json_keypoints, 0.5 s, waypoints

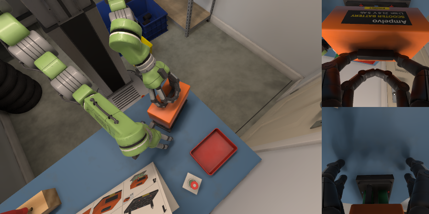R 613 -12 27, -10 25 -96, -92 -38 0, 120, tips 18 -68 147, 18 69 147, -18 71 148, -18 -71 147. L 572 117 171, 54 19 -82, -38 92 -4, 63, tips 18 40 146, 18 -39 147, -18 -5 140, -18 5 140. Base. Camera 754 -31 675, -32 17 -93, 61 79 -7
{"right": {"points": [624.6, -41.5, 143.3, 677.8, 14.9, 27.8, 548.1, -39.0, 27.2], "thumb": [18.4, -67.9, 147.1], "index": [18.4, 68.5, 147.4], "middle": [-18.4, 70.9, 147.6], "ring": [-18.4, -70.8, 147.1]}, "left": {"points": [507.7, 93.7, 269.3, 556.1, 154.8, 169.1, 587.8, 78.3, 172.0], "thumb": [18.4, 39.5, 146.2], "index": [18.4, -39.3, 146.9], "middle": [-18.4, -5.1, 140.1], "ring": [-18.4, 4.7, 140.2]}, "base": [0.0, 0.0, 0.000]}

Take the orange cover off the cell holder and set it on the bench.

{"right": {"points": [607.0, -142.2, 170.0, 657.3, -100.3, 54.2, 544.6, -122.9, 54.1], "thumb": [18.4, -55.0, 146.3], "index": [18.4, 53.6, 146.3], "middle": [-18.4, 54.8, 146.4], "ring": [-18.4, -54.1, 146.3]}, "left": {"points": [498.4, 63.9, 313.8, 552.5, 116.1, 214.3, 574.2, 51.6, 215.5], "thumb": [18.4, 3.0, 134.3], "index": [18.4, 14.7, 123.6], "middle": [-18.4, 18.5, 125.3], "ring": [-18.4, -18.3, 125.2]}}
